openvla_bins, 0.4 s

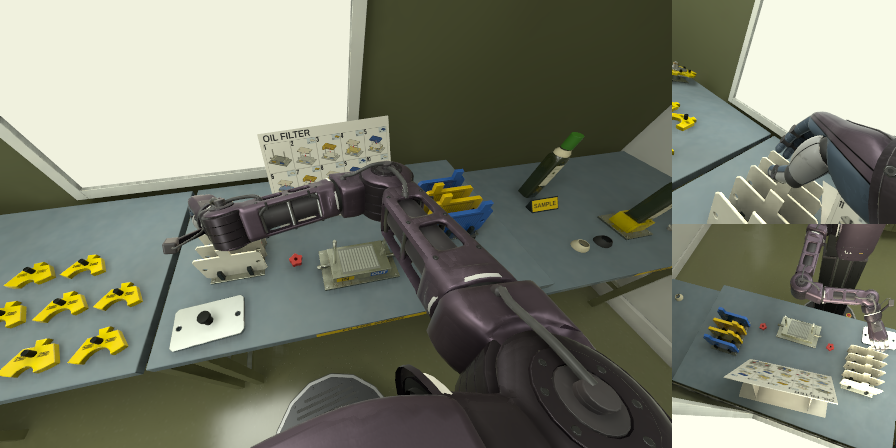R -304 1 498, -49 45 74, -43 -87 24, 17, tips 13 24 105, 18 54 105, 3 54 105, -10 54 102, -23 56 92. Base. Head -20 50. Camera 600, 0 -64 -77

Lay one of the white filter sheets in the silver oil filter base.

131 131 130 129 129 124 54 128 128 128 128 128 128 128 128 128 128 128 128 128 128 128 128 128 128 128 128
